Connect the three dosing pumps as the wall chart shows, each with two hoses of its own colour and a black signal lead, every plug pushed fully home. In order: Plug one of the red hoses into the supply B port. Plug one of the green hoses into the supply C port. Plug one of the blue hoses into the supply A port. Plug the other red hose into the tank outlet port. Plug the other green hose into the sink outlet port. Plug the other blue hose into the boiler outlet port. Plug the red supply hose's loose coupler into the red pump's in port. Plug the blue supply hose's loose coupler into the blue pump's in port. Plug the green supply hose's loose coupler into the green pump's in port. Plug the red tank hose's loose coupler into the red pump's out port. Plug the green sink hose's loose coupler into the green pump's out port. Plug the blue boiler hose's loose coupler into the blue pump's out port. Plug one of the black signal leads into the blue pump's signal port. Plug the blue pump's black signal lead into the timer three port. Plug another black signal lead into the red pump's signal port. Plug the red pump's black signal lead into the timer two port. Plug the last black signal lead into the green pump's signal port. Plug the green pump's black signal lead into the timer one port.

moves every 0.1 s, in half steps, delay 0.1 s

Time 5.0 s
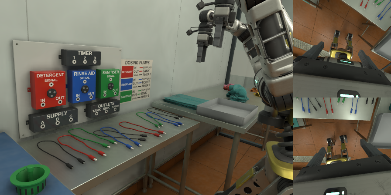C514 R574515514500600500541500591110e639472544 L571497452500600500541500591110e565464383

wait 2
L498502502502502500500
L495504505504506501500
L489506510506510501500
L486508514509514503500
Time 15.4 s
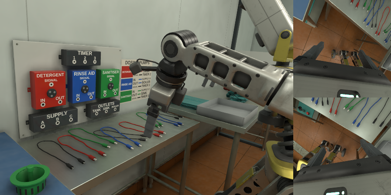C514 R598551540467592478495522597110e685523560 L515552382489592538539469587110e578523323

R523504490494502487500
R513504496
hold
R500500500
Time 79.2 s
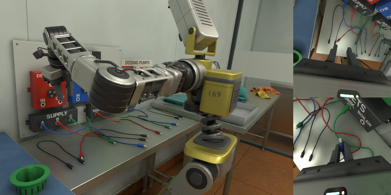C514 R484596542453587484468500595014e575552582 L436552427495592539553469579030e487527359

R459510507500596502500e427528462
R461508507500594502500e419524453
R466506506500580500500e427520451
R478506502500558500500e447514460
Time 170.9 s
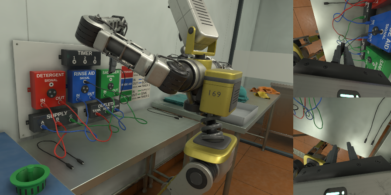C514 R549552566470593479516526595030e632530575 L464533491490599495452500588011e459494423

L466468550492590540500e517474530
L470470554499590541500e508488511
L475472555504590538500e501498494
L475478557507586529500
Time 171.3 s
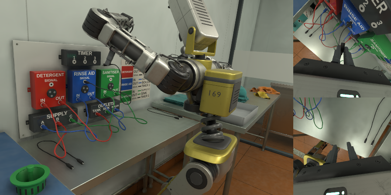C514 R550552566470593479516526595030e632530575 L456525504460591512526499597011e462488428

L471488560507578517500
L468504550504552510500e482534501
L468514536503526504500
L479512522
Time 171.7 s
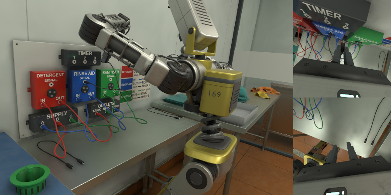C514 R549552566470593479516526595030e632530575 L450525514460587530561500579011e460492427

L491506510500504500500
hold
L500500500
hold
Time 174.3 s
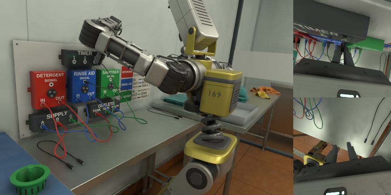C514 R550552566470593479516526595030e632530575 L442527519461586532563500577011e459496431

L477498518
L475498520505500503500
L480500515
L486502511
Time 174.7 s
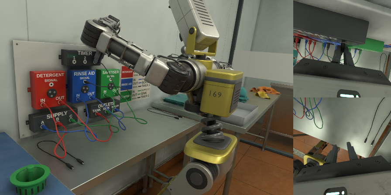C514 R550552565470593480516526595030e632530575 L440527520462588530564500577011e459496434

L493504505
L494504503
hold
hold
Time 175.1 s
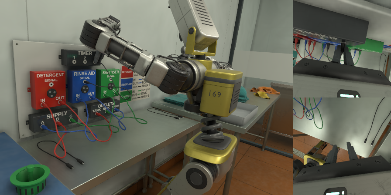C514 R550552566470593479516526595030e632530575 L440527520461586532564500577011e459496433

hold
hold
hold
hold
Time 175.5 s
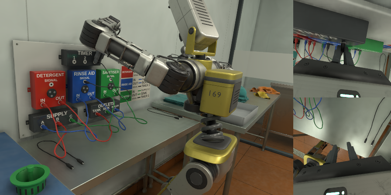C514 R550552565470593479516526595030e632530575 L440527520461586532564500577011e459496432

hold
hold
L498502502500500500500
hold
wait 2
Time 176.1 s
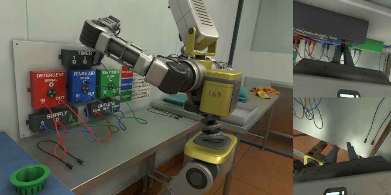C514 R550552566470593479516526595030e632530575 L440527520461586532564500577011e459496432

L500500500
hold
hold
hold
L500500500500500500519
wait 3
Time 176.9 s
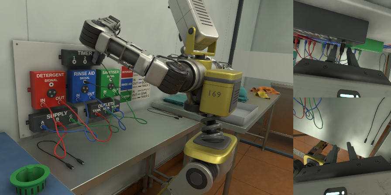C514 R550552566470593479516526595030e632530575 L440527520461586532564500577030e459496432

hold
L507486495
L516468485500496500500
L524460461500480500500
L530466436497460496500
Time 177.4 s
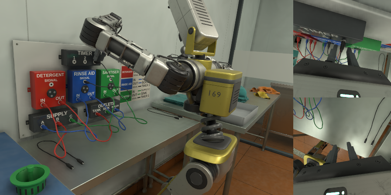C514 R549552566470593479516526595030e632530575 L442522518460586531561500579030e459495431

L520494428496442488500
L508526428493428481500
L498548429493422473500
L497552432496422466500e495508483
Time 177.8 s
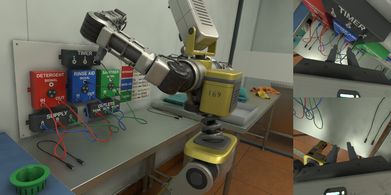C514 R550552566470593479516526595030e632530575 L446523502460591509520499598030e461491428

L496552430500424464500e497504468
L497550432506424464500e492514455
L497552434511424470500e488528441
L497554434512424476500e491534433
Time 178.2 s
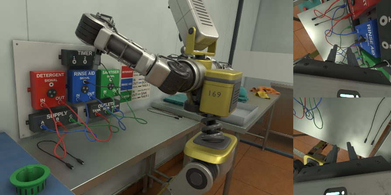C514 R550552566470593479516526595030e632530575 L445534487485599495463499593030e459493421

L497552434510424484500
L497550434505422491500
L495550434498422500500
L495550432489424506500
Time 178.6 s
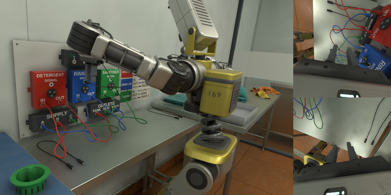C514 R550552566470593479516526595030e632530575 L444546473497600496418500557030e458500406

L495550434479424508500
L495550434472422505500e502504488
L497552434468422501500
L497550432463424498500
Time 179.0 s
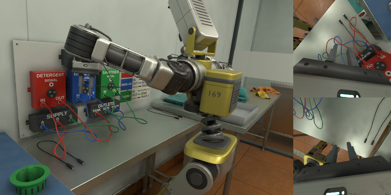C514 R550552566470593479516526595030e632530575 L443558456502597475400501495030e459504400

L497550432466424493500
L497550434470424489500
L497554436478426490500
L496558442487432492500
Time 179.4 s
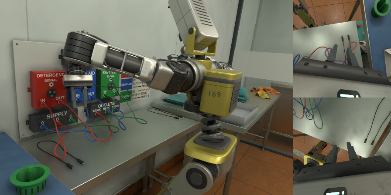C514 R550552566470593479516526595030e632530575 L443568443524589462415500447030e458508399

L497554456493450495500
L498544476498472498500
L500530490500488500500
L499514496500496500500
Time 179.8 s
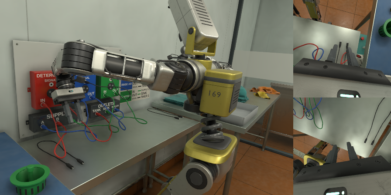C514 R550552566470593479516526595030e632530575 L442579435539587468437500423030e458515393

hold
hold
L512516490
L525534478500498500500
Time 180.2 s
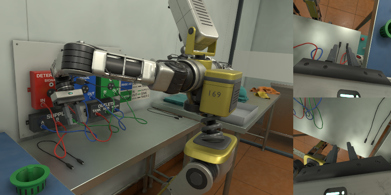C514 R550552566470593479516526595030e632530575 L443581434539587468437500422030e459516392

L524558476
L515574483
L509584492
L502584498
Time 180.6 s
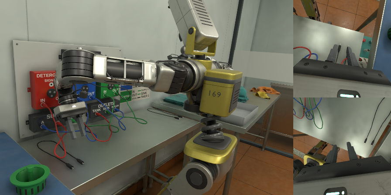C514 R550552566470593479516526595030e632530575 L447594431539586468438500422030e459519390

L500570500
L500552500
L500530500
L500514500
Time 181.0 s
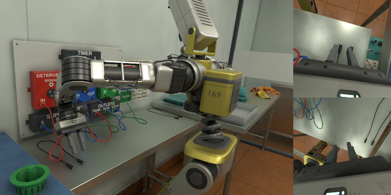C514 R550552566470593479516526595030e632530575 L447608430539586468438500422030e457525394

hold
hold
hold
L498520502
L497538505500502500500
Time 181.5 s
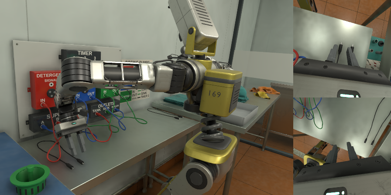C514 R550552566470593479516526595030e632530575 L447608430539587469438500422030e457525394

L497542505
L498532502
L500520500
L500508500500500500470
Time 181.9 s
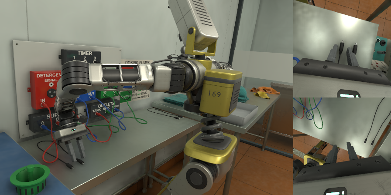C514 R550552566470593479516526595030e632530575 L446617431539586468437500422030e456529397

L500502500
hold
hold
L502498498
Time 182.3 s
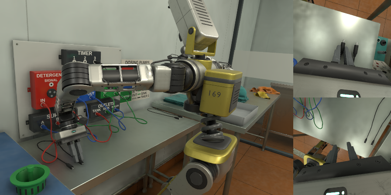C514 R550552566470593479516526595030e632530575 L446617431539587468437500422011e456529397

L507482493
L516462487
L530438475
L541414467
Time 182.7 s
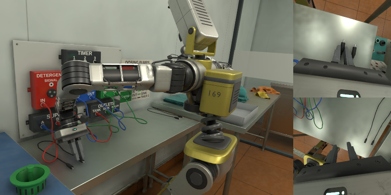C514 R549552566470593479516526595030e632530575 L449612429539587468437500422011e459526390

L538392471
L525376480
L512368490500500498500
L503368495500502498500
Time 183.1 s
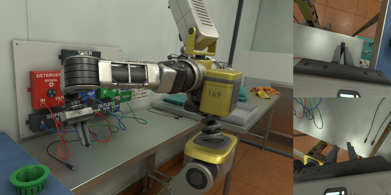C514 R550552566470593479516526595030e632530575 L455591424538587469437500422011e465522379

L496390499500512498500
L490414500500524500500e496466513
L482428501500532502500e497444517
L470442501507552507500e502448512
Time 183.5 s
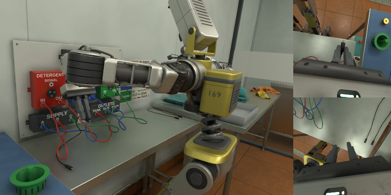C514 R550552566470593479516526595030e632530575 L455567423535587466430500428011e467517377

L458458503518574511500
L449472509528586511500
L444482516536590510500
L443488522539590504500
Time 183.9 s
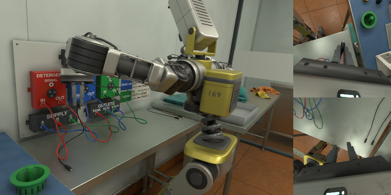C514 R550552566470593479516526595030e632530575 L445557425508595469402501479011e470512375

L444488528538588498500
L445488534532588495500
L448486539521588494500e490482516
L453486544508588497500
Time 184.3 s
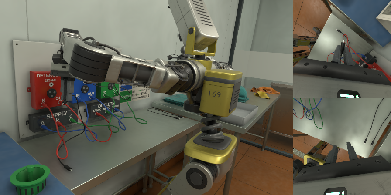C514 R550552566470593479516526595030e632530575 L432554431497600494410500544011e470513375

L456486550498588502500
L460488553492588513500
L465488555488586524500
L469488558490586534500e491482522
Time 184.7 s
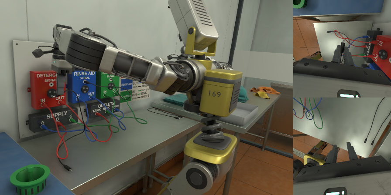C514 R549552566470593479516526595030e632530575 L424552441491600495448500586011e466508382

L474488561492586538500e499486508
L480486562498588539500
L484488563504586536500
L483496566509582527500
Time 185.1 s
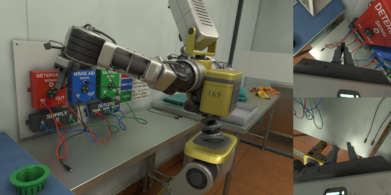C514 R550552566470593479516526595030e632530575 L418549456461592508520500598011e465507384

L479504568507574517500
L473512557506550509500
L472518539503526504500
L481512521500510500500
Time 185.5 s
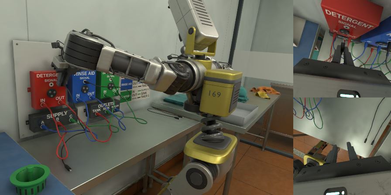C514 R550552566470593479516526595030e632530575 L413550469460586530561500579011e463509386

L491506510500504500500
hold
hold
hold
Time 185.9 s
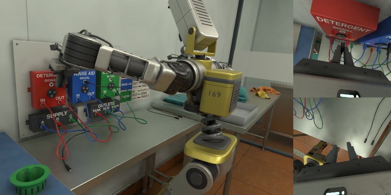C514 R550552566470593479516526595030e632530575 L411552471461586532564500577011e462509387

hold
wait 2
L500500498
hold
hold
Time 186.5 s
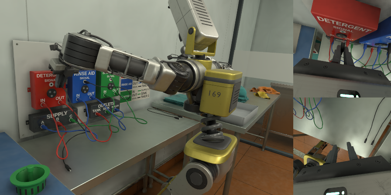C514 R550552566470593479516526595030e632530575 L411552470461586532563500577011e463509387

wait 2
L484502503
L471502507500502500500
L471502511
L480500514e493490519
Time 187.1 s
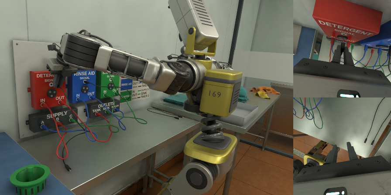C514 R549552566470593479516526595030e632530575 L407552471461587532564500577011e461509390

L484500513e495490517
L484498513e493496517
L484500513e493496517
L480500515
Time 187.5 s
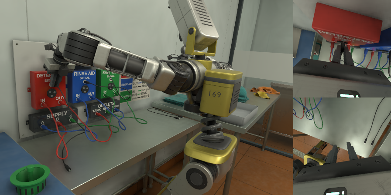C514 R550552565470593479516526595030e632530575 L405552473462587532564500577011e460508393

L479498518
L482498515
L491500508
L498500502
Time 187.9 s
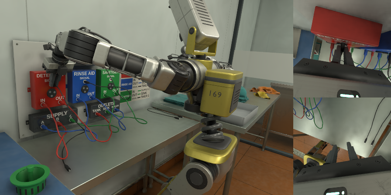C514 R550552565470593479516526595030e632530575 L403552474463588530564500577011e459507395

L498500500
L498500502
L498500502
hold
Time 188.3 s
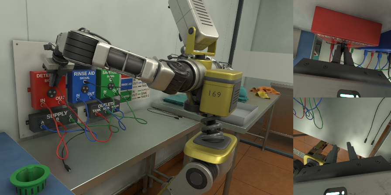C514 R550552566470593479516526595030e632530575 L403552474462587531564500577011e460507394

L500500500500500500500
hold
hold
hold
L500500500500500500519
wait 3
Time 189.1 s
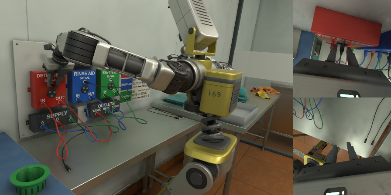C514 R550552566470593479516526595030e632530575 L403552474462587531564500577030e460507394

hold
L509484492
L519466483502496500500
L534456464500476500500
L546458448497454496500
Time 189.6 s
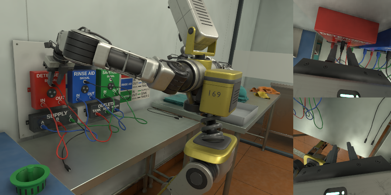C514 R549552566470593479516526595030e632530575 L406547471461587531561500579030e462506390

L543482444494434487500
L534512448492418475500
L528532451494410464500e492480528
L527538453499410460500e492488524
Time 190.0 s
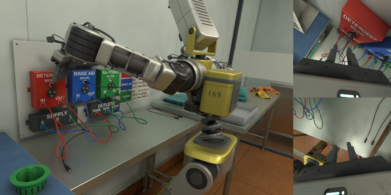C514 R550552566470593479516526595030e632530575 L414545461460591510522499598030e463504390

L527536453506410461500e495502509
L527538453510410464500e499516492
L527538453512410474500e508520472
L525536453511412484500
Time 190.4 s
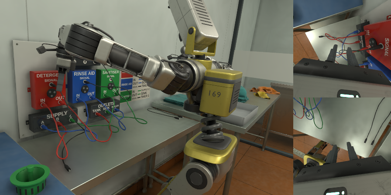C514 R550552566470593479516526595030e632530575 L420554450491599495448500585030e463505389

L525536455503412495500
L525538453492410503500
L525536453479410508500
L525536453469410507500e495496509
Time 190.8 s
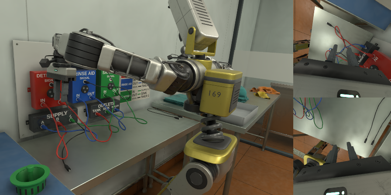C514 R550552566470593479516526595030e632530575 L425561441497600492409501542030e465509383

L525538453460410503500e486490527
L525536455459410497500e482492536
L525540455464414490500
L523544458471420487500
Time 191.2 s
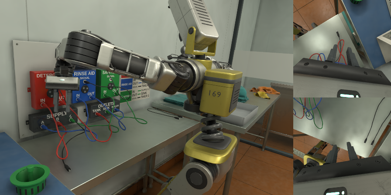C514 R550552566470593479516526595030e632530575 L431570429513593464405501468030e462509389

L519544468480440491500
L511540482491464495500
L505528493498482498500
L501514496
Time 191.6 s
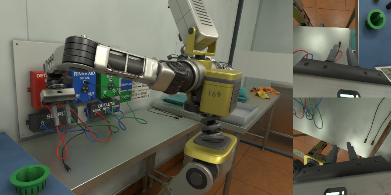C514 R550552566470593479516526595030e632530575 L435579423533587462425500434030e460512390

L500504500500498500500
hold
L500500500
hold
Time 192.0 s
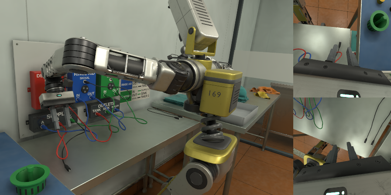C514 R550552566470593479516526595030e632530575 L435580423534587463426500433030e460512390

hold
L509512490
L521530480
L522554476e508526476
L515572483500498500500e502540486
